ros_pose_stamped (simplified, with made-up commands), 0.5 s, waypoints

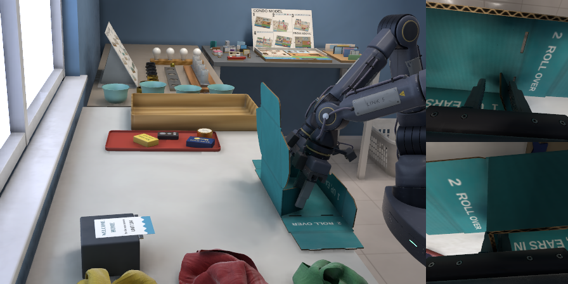R 514 -118 25, 58 1 -82, 0 100 0, 2. L 518 76 35, 29 0 -96, 0 100 0, 40. Base. Camera 919 1252 596, -14 -93 -33, -99 14 4
right_pose: {position: {x: 0.5138, y: -0.1176, z: 0.0249}, orientation: {x: -0.001, y: 0.953, z: 0.003, w: 0.302}}
right_gripper: {position: 0.0024}
left_pose: {position: {x: 0.5181, y: 0.0759, z: 0.0345}, orientation: {x: 0.002, y: 0.989, z: 0.000, w: 0.148}}
left_gripper: {position: 0.0398}
base: {forward: 0.0000, left: 0.0000, turn_left: 0.000}

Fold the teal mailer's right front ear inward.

right_pose: {position: {x: 0.5146, y: -0.1184, z: 0.0210}, orientation: {x: 0.000, y: 0.951, z: -0.001, w: 0.308}}
right_gripper: {position: 0.0000}
left_pose: {position: {x: 0.5405, y: 0.0380, z: 0.0381}, orientation: {x: 0.001, y: 0.981, z: 0.001, w: 0.192}}
left_gripper: {position: 0.0396}
base: {forward: 0.0003, left: 0.0001, turn_left: 0.000}
